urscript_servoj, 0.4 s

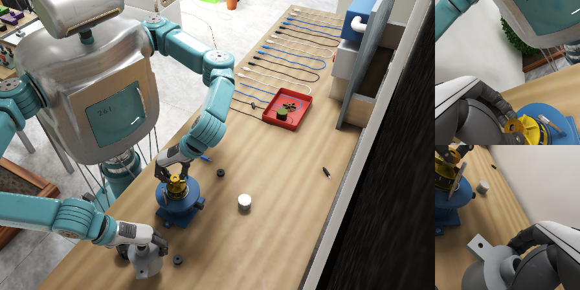R joints 102 53 -94 91 100 -50 -16, 586 -227 114, 0 0 -100, 64 77 0, 72, tips 15 4 124, 21 90 126, 4 91 125. L joints 100 5 -82 61 121 -88 -78, 491 -39 153, 1 0 -100, 70 71 1, 19, tips 16 -29 124, 21 -63 126, 4 -63 126. Torso joints 230. Camera 1016 -354 920, -50 46 -73, 70 71 -3
servoj([1.7723, 0.9240, -1.6391, 1.5857, 1.7397, -0.8803, -0.2777]) # right
rq_move(65) # right
set_thumb([0.015, 0.004, 0.124]) # right
set_index([0.021, 0.090, 0.126]) # right
set_middle([0.004, 0.091, 0.125]) # right
servoj([1.7413, 0.0872, -1.4394, 1.0610, 2.1112, -1.5306, -1.3647]) # left
rq_move(205) # left
set_thumb([0.016, -0.029, 0.124]) # left
set_index([0.021, -0.063, 0.126]) # left
set_middle([0.004, -0.063, 0.126]) # left
set_torso([0.230])

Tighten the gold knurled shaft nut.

servoj([1.7726, 0.9222, -1.6394, 1.5852, 1.7391, -0.8803, -0.2762]) # right
rq_move(105) # right
set_thumb([0.015, 0.023, 0.123]) # right
set_index([0.021, 0.078, 0.126]) # right
set_middle([0.005, 0.083, 0.124]) # right
servoj([1.7818, -0.1973, -1.4942, 0.5929, 2.1069, -1.9174, -1.9697]) # left
rq_move(209) # left
set_thumb([0.016, -0.028, 0.124]) # left
set_index([0.021, -0.064, 0.126]) # left
set_middle([0.004, -0.064, 0.126]) # left
